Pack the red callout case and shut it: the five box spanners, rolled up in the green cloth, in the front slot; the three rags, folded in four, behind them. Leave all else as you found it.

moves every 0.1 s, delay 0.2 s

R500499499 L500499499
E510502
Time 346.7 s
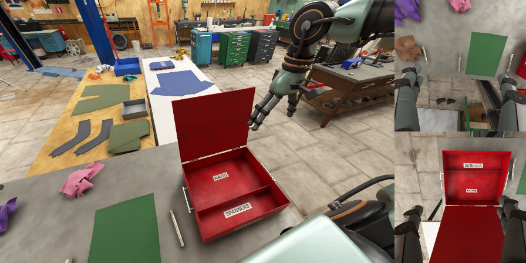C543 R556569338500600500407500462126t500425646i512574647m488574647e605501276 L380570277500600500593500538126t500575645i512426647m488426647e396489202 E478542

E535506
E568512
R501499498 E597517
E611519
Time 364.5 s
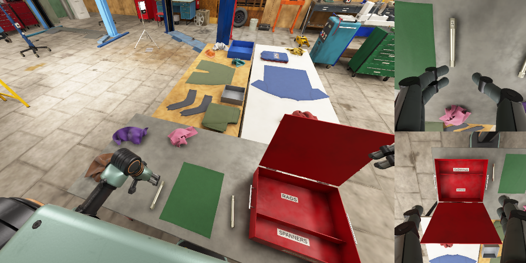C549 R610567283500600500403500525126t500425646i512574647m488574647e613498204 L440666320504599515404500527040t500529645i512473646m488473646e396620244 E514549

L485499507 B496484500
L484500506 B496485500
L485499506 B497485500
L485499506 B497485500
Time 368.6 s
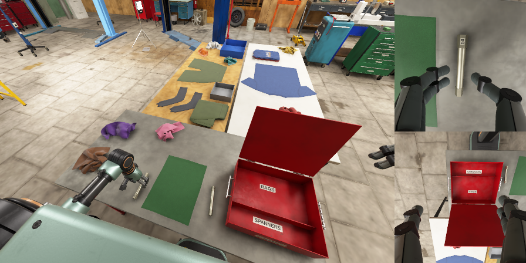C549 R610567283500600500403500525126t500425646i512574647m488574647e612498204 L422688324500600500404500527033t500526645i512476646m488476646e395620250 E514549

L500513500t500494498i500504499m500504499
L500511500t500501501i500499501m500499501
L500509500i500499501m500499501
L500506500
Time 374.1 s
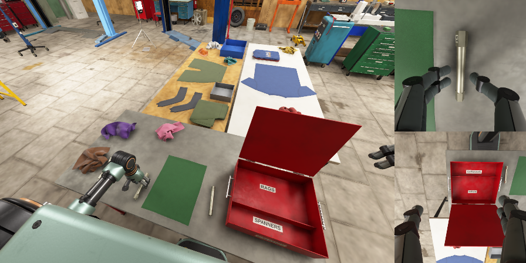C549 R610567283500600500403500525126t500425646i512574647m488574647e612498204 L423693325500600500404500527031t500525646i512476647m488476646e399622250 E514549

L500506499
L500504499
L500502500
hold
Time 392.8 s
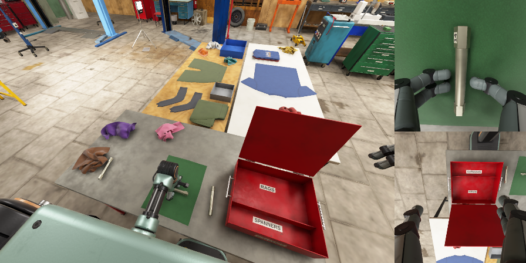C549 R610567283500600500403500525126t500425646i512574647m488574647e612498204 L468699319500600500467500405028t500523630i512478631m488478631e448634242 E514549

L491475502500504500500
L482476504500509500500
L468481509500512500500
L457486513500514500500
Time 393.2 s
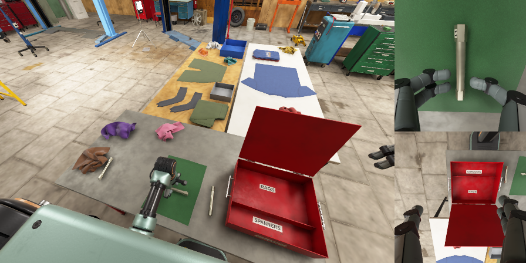C549 R610567283500600500403500525126t500425646i512574647m488574647e611498204 L464690320500600500462500408028t500523630i512478631m488478631e444634243 E514549

L453491515500515500500
L454494514500516499500
L456496513499516500500
L459498512500516500500
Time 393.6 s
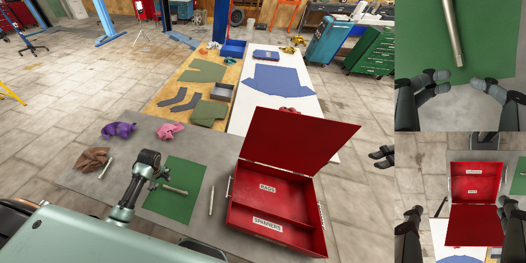C549 R610567283500600500403500525126t500425646i512574647m488574647e612498204 L446685326500600500442500419028t500523630i512478631m488478631e421632250 E514549

L460498511500516500500
L458498512500516500500
L457498513500516500500
L458498512500516500500
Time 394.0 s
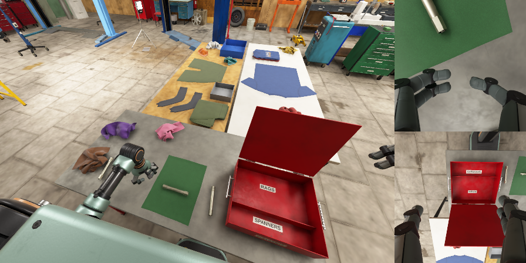C549 R610567283500600500403500525126t500425646i512574647m488574647e612498204 L427685332500600500424500435028t500523630i512478631m488478631e402624257 E514549

L458498512501517500500
L459498512501516500500
L458498511500516500500
L459498511500516500500
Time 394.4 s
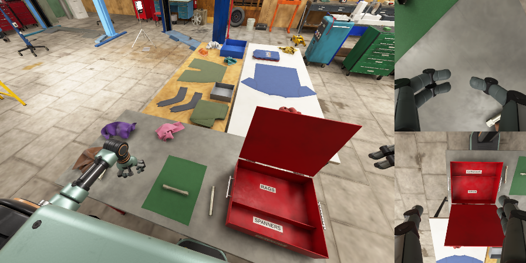C549 R610567283500600500403500525126t500425646i512574647m488574647e612498204 L410684337500600500410500456028t500523630i512478631m488478631e389614261 E514549

L459499511500517500500
L459499511501517500500
L459499511501516500500
L460499510500516501500
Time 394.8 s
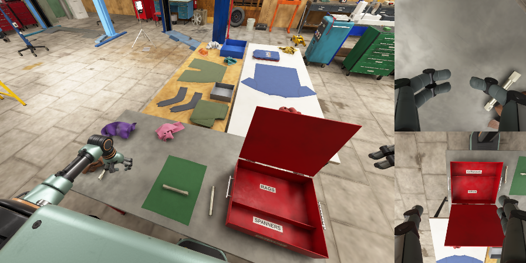C549 R610567283500600500403500525126t500425646i512574647m488574647e612498204 L392684343501600500402501479028t500523630i512478631m488478631e383607266 E514549

L461502509500516501500
L462506508500515500500
L466511508501512500500
L472514507501510501500
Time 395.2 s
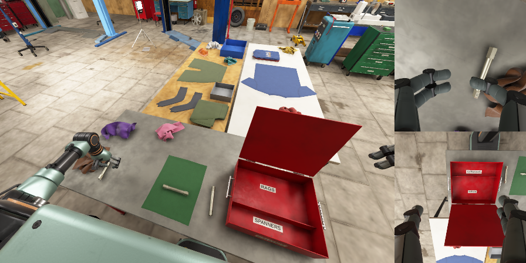C549 R610567283500600500403500525126t500425646i512574647m488574647e612498204 L374686347501600500400501502028t500523630i512478631m488478631e383604272 E514549

L479513504500508501500
L486509502500506501500
L493504501
hold
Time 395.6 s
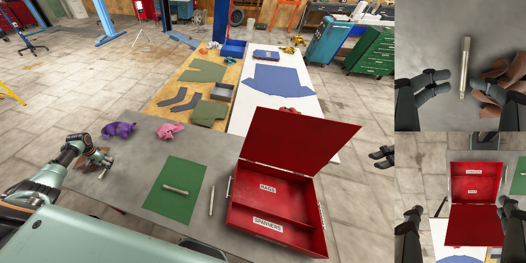C549 R610567283500600500403500525126t500425646i512574647m488574647e612498203 L365691350501600500401501514028t500523630i512478631m488478631e387605279 E514549

hold
L500499498
hold
hold
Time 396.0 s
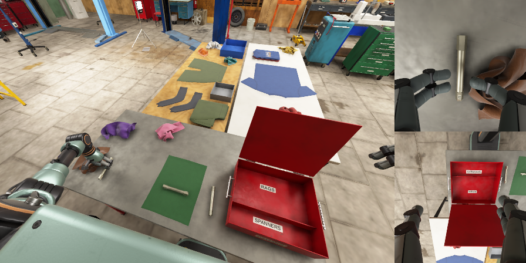C549 R610567283500600500403500525126t500425646i512574647m488574647e612498203 L364692350500600500401500515028t500523630i512478631m488478631e387606279 E514549

L500501500
L500504500
L500507500
L500509501
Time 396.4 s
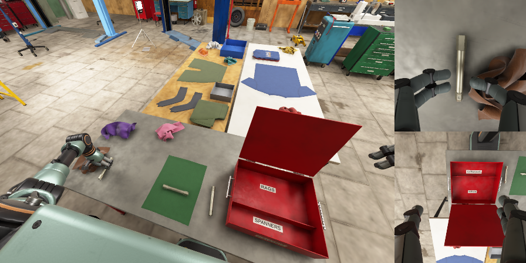C549 R610567283500600500403500525126t500425646i512574647m488574647e612498203 L364693350500600500401500515028t500523630i512478631m488478631e388606280 E514549

L500510501
L500511500500499500500
L501509499
L501508499
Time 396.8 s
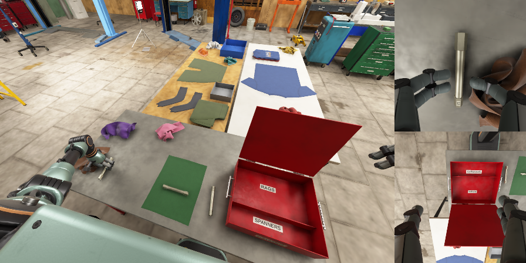C549 R610567283500600500403500525126t500425646i512574647m488574647e612498203 L364697351500600500401500515028t500523630i512478631m488478631e392607284 E514549

L500506499
L500503499
L500501499
hold
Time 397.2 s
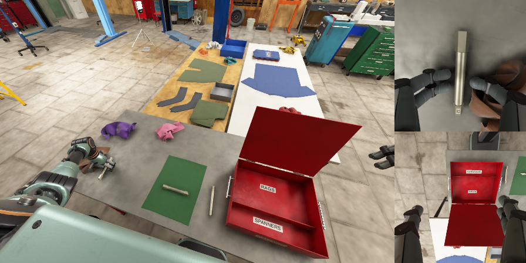C549 R610567283500600500403500525126t500425646i512574647m488574647e612498203 L364700351500600500401500514028t500523630i512478631m488478631e394607286 E514549

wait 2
Lt500493500i500505500m500505500
hold
Li500505500m500505500
Li500505500m500505500
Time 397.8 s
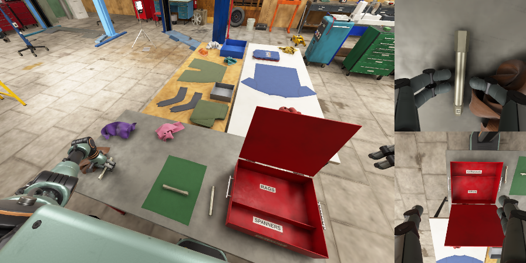C549 R610567283500600500403500525126t500425646i512574647m488574647e612498204 L364700351500600500401500514023t500520629i512480630m488480630e394607286 E514549

Lt500498500i500505500m500505500
Lt500502500i500501500m500501500
Lt500499499i500502499m500502499
Lt500497499i500503499m500503499
Lt500497499
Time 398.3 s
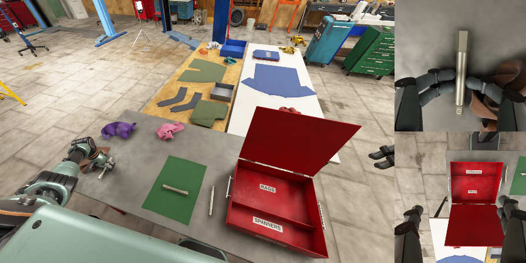C549 R610567283500600500403500525126t500425646i512574647m488574647e612498204 L364700351500600500401500514016t500518629i512485630m488485630e394607286 E514549

hold
Lt500497499
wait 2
L500497499
L500495499
L500492499
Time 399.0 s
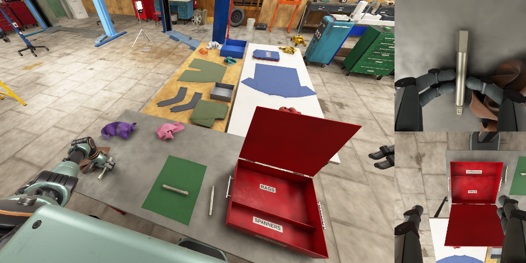C549 R610567283500600500403500525126t500425646i512574647m488574647e612498203 L364700351500600500401500514015t500517629i512485631m488485631e394608286 E514549

L500490499
L500488499
L500488498
L501489499
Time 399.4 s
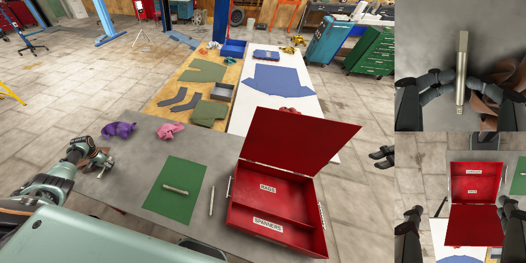C549 R610567283500600500403500525126t500425646i512574647m488574647e612498203 L364697351500600500401500514015t500517629i512485631m488485631e391607283 E514549

L500490499
L500493499
hold
hold
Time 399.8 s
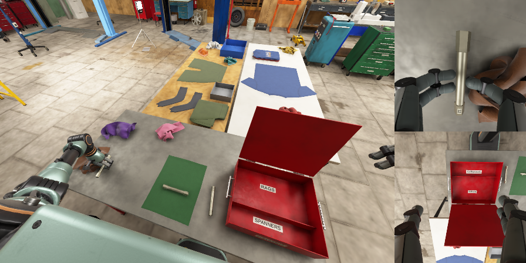C549 R610567283500600500403500525126t500425646i512574647m488574647e612498203 L364693351500600500401500514015t500517630i512485631m488485631e389606281 E514549

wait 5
L507495498500498500500
L514492496500496500500
L521489493500493500500
L527487491500491500500
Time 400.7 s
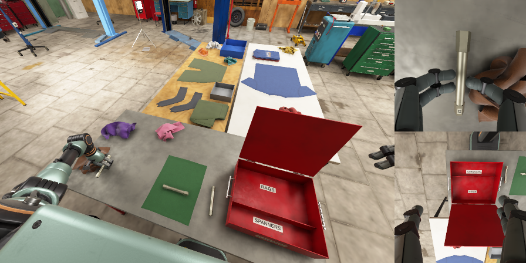C549 R610567283500600500403500525126t500425646i512574647m488574647e612498203 L366692351500600500401500512015t500517630i512485631m488485631e388606278 E514549

L530488491500490500500
L530492491500490500500
L531495491500489499500
L531497492500487499500
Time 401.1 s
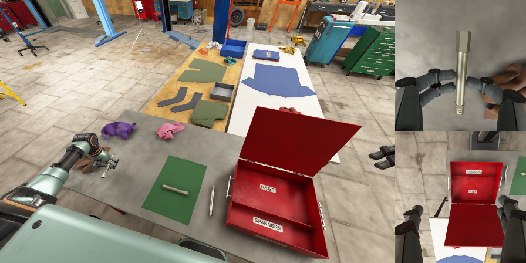C549 R610567283500600500403500525126t500425646i512574647m488574647e612498204 L377688348500600500400500499015t500517630i512485631m488485631e385607271 E514549

L531498492500487500500
L531498491500487500500
L531498491500487500500
L532498491500487499500
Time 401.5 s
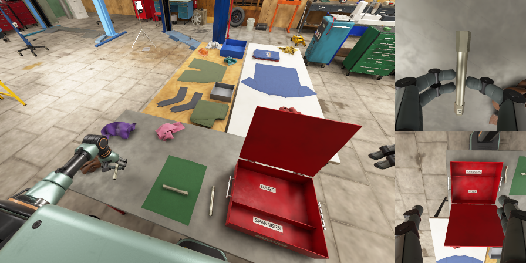C549 R610567283500600500403500525126t500425646i512574647m488574647e612498203 L391687344500600500402500481015t500517630i512485631m488485631e386610266 E514549

L532498491500488499500
L531498491500488500500
L531499492500488500500
L532499492500487500500
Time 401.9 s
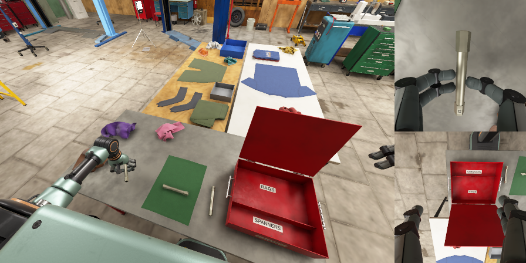C549 R610567283500600500403500525126t500425646i512574647m488574647e612498204 L405687341500600500407500462015t500517630i512485631m488485631e391615263 E514549

L532498491500487500500
L532498491500488499500
L532499491500488499500
L532499491500487500500
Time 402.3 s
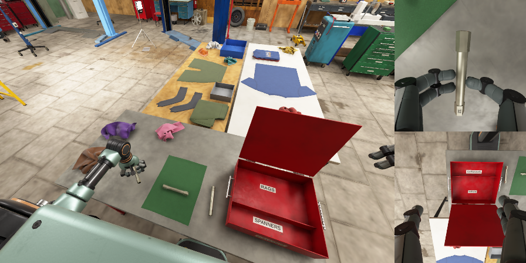C549 R610567283500600500403500525126t500425646i512574647m488574647e612498204 L418687337500600500416500445015t500517630i512485631m488485631e399621260 E514549

L531498491500487500500
L531498492500488500500
L531499492500488500500
L531499491500488500500
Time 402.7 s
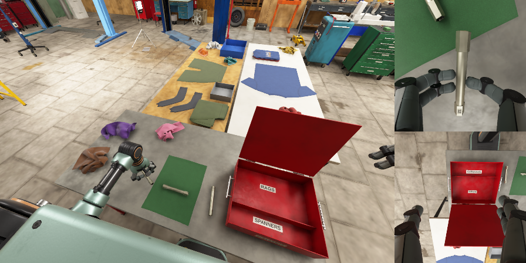C549 R610567283500600500403500525126t500425646i512574647m488574647e612498204 L432686333500600500429500430015t500517630i512485631m488485631e410628257 E514549

L531499491500488500500
L531499491500487500500
L531499491500487500500
L530500492500488500500
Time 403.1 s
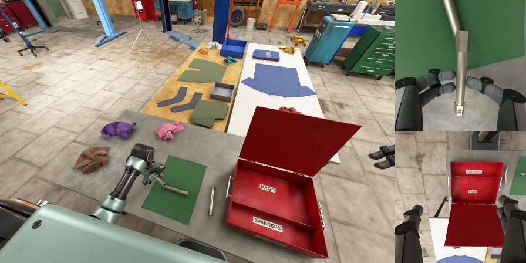C549 R610567283500600500403500525126t500425646i512574647m488574647e612498204 L446686330500600500443500418015t500517630i512485631m488485631e425633253 E514549

L530503492500489500500
L529505491500490500500
L527507492500491500500
L522507493500492500500
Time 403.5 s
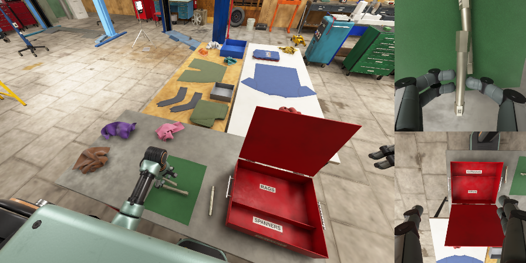C549 R610567283500600500403500525126t500425646i512574647m488574647e612498204 L459687327500600500458500409015t500517630i512485631m488485631e441634249 E514549

L517505495500494499500
L511503496500496499500
L505503497
L501504498
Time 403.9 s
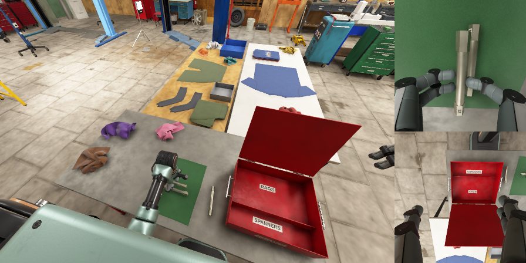C549 R610567283500600500403500525126t500425646i512574647m488574647e612498204 L469690324500600500469500405015t500517630i512485631m488485631e449634247 E514549

L500505499
L500506499
L500506499
L500505499
